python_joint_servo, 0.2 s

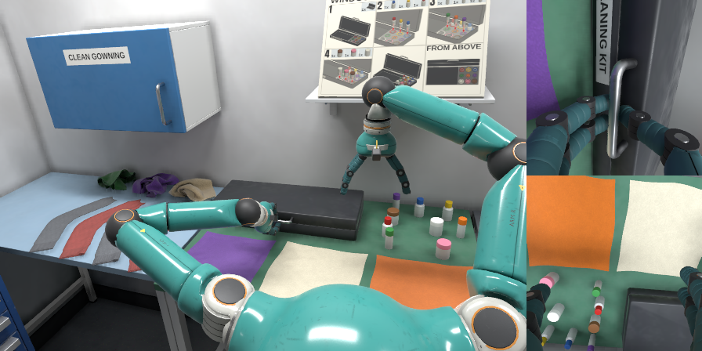R joints 165 54 -82 84 130 -110 -17, 435 -60 259, 0 0 -100, 0 100 0, 126, tips 0 -75 146, 12 74 147, -12 74 147. L joints 131 98 -88 136 -128 59 76, 580 230 62, 79 -12 -60, 59 -8 80, 2, tips 0 11 145, 12 -8 147, -12 -9 147. Torso joints 263. Base. Camera -435 1 698, 88 22 -42, 21 -98 -8
right.servo_j([2.885, 0.943, -1.424, 1.471, 2.270, -1.921, -0.297])
right.gripper.move(0.126)
right.move_thumb(0.000, -0.075, 0.146)
right.move_index(0.012, 0.074, 0.147)
right.move_middle(-0.012, 0.074, 0.147)
left.servo_j([2.293, 1.704, -1.544, 2.366, -2.234, 1.023, 1.318])
left.gripper.move(0.002)
left.move_thumb(0.000, 0.011, 0.145)
left.move_index(0.012, -0.008, 0.147)
left.move_middle(-0.012, -0.009, 0.147)
torso.move(0.263)
base.move(0.000, 0.000, 0.000)

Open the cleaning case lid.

right.servo_j([2.886, 0.943, -1.424, 1.473, 2.271, -1.920, -0.295])
left.servo_j([2.294, 1.706, -1.543, 2.369, -2.233, 1.024, 1.318])
left.gripper.move(0.000)
left.move_thumb(0.000, -0.010, 0.135)
left.move_index(0.012, 0.005, 0.140)
left.move_middle(-0.012, 0.005, 0.140)
